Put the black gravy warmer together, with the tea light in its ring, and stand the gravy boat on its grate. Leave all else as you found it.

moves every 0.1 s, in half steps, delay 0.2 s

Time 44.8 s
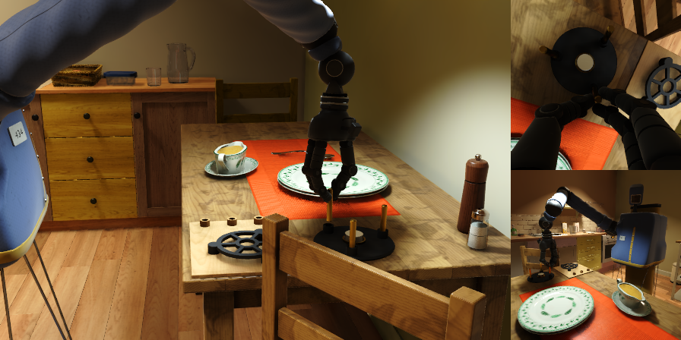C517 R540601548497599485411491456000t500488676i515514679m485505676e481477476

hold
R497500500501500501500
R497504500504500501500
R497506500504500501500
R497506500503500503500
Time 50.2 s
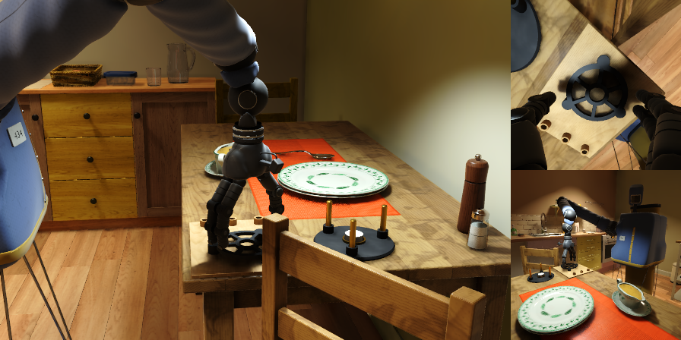C517 R496611520501600500428501431137t500419677i515579678m485579678e465486423

R500500500
R500508500
R497518500
R496524502
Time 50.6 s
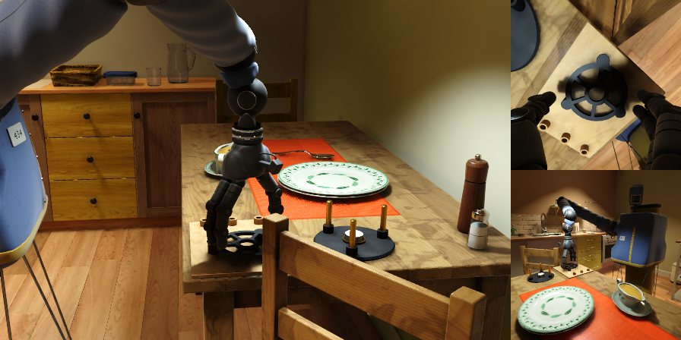C517 R496611520501600500428501431137t500419677i515579678m485579678e465486423

R496526502
R499524501
R499518501
R499510501
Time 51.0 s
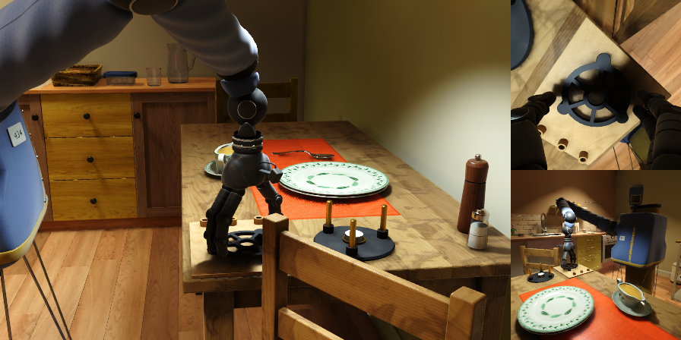C517 R495616520500600500428500431137t500419677i515579678m485579678e467489423

hold
hold
Rt500505500i500495500m500496500
Rt500506500i500494500m500495500
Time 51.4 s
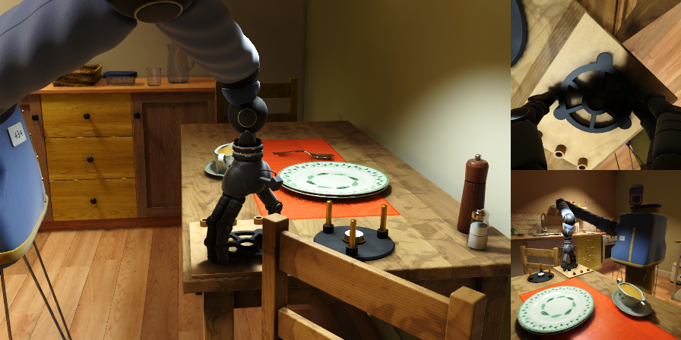C517 R496619520501600500428500431137t500419677i515579678m485579678e468491424

Ri500494500m500495500
Ri500494500m500495500
Rt500501500i500494500m500495500
Rt500502500i500499500m500495500
Rt500503500m500495500
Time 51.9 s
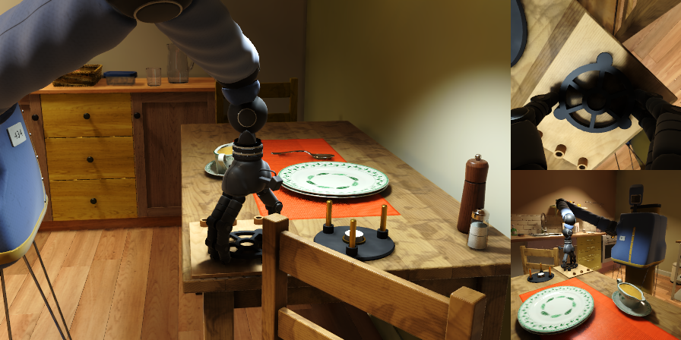C517 R496619520501600500428501431125t500425677i515572678m485572678e468491424

Rt500499500m500495500
Rt500506501i500493501m500495501
Rt500514502i500487502m500490502
Rt500521502i500483502m500486502
Rm500485501
Rt500520502i500483501m500484501
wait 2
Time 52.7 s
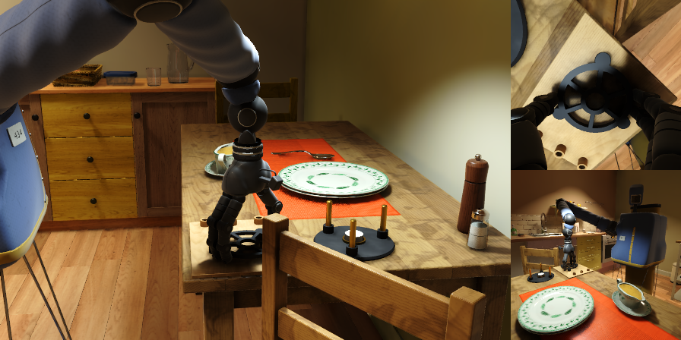C517 R496619520501600500428500431119t500427677i515569678m485568678e468490424

R499480501500502500500
R499460501500506500500e486482495
R504440504500514500500e481472497
R516432506500524500500e484472499
R540440512500532500500e496480513
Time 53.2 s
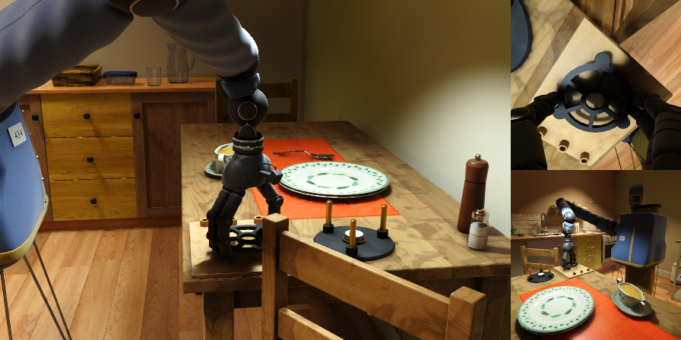C517 R496613520501600500425501434119t500427677i515568678m485568678e466487423

R568456518500534500500e511490529
R588468522500536500500e522496541
R595468523499538499500e527496545
R593466525499538499500e528496549
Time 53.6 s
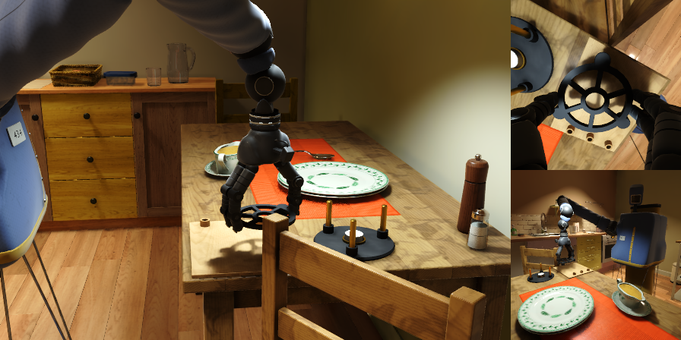C517 R509603524500600500411500454119t500427677i515568678m485568678e467483428

R595466526499538499500e528498552
R596468525499538499500e530500554
R596468525500538497500e528502555
R593466525500536497500e527502557
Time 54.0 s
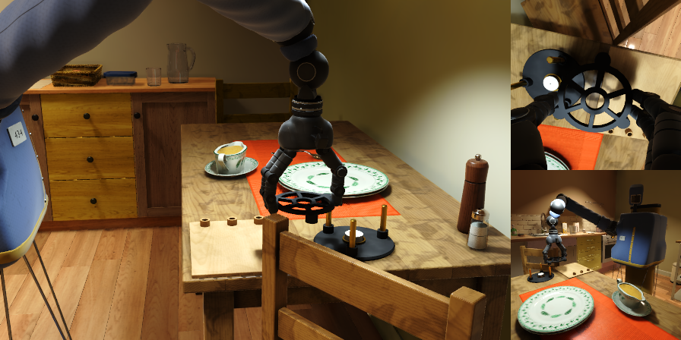C517 R527598528500600499403499477119t500427677i515568678m485568678e471482436

R588472522500534497500e529506558
R572486519500530497500e528512549
R552504514500524497500e526518537
R529522507e519524520
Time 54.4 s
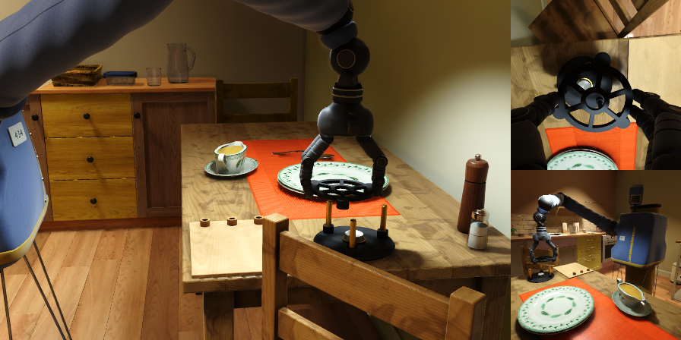C517 R548593533500600500400500506119t500427677i515568678m485568678e478483451

R513526504e515522508
R500516500
R497502500
R496496502
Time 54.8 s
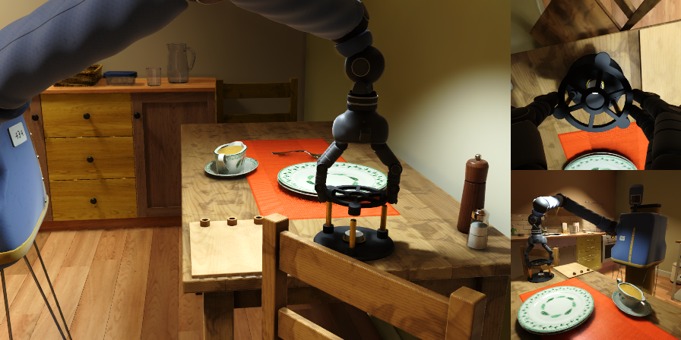C517 R552598534500600500401500511119t500427677i515568678m485568678e481486454

hold
hold
R499498501
R499502501499502499500
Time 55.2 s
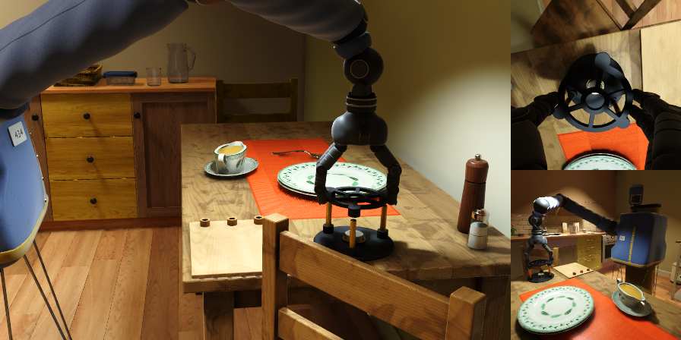C517 R552598534501600500401501511119t500427677i515568678m485568678e481486453

R499502501
R496502502500500497500
R496502502
R497504500
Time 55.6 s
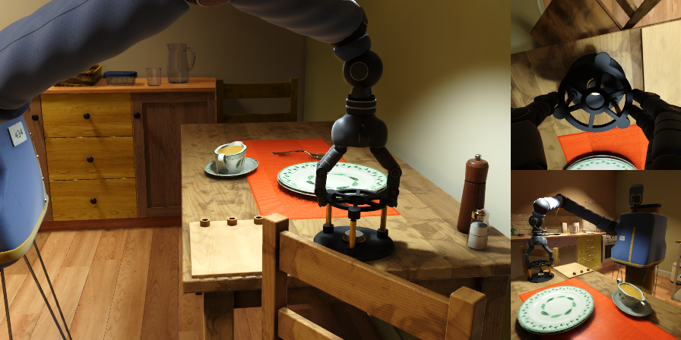C517 R552600534501600499401502511119t500427677i515568678m485568678e481487453

R499506501
R499506501
R497504503
R497504503
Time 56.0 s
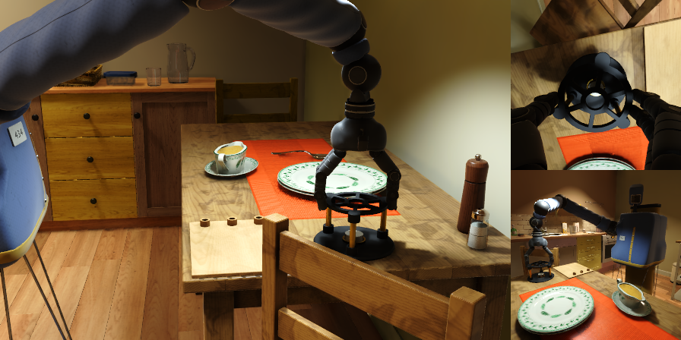C517 R552602534502600499401502511119t500427677i515568678m485568678e481487453

R497504500
R497506500
R497506500
R499508501
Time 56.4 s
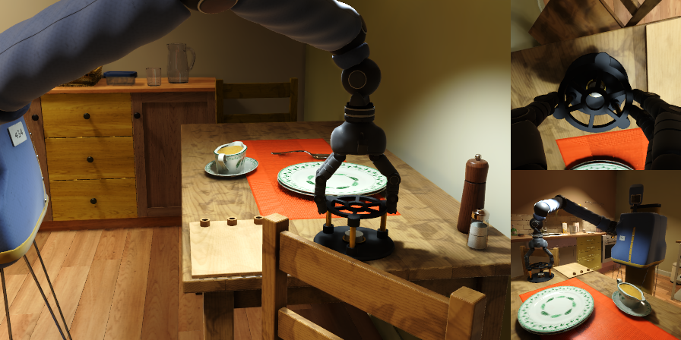C517 R552603534502600499401502511119t500427677i515568678m485568678e482489453

R499494501
hold
hold
hold
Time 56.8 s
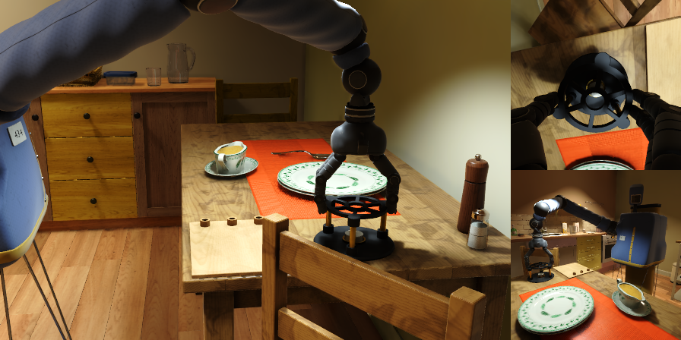C517 R552603534502600499401502511119t500427677i515568678m485568678e482489453

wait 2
R497498500t500511501i500491501m500492501
Rt500501500i500499500m500499500
Rt500499500i500501500m500501500
R497498503t500498500i500503500m500503500
Rt500497500i500504500m500504500
Rt500496500i500506500m500506500
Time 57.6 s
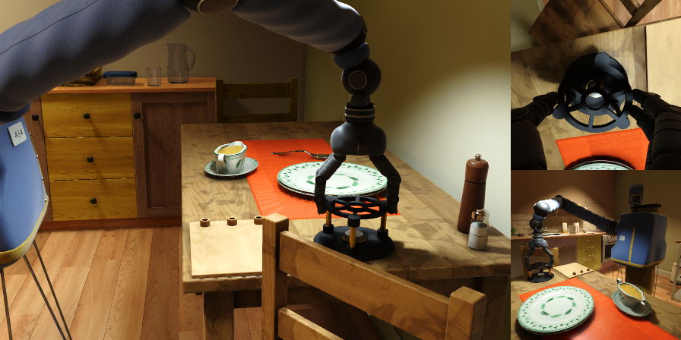C517 R552603534502600499401502511122t500425677i515569678m485569678e482489453

Rt500498500
hold
Rt500501500
Rm500501500
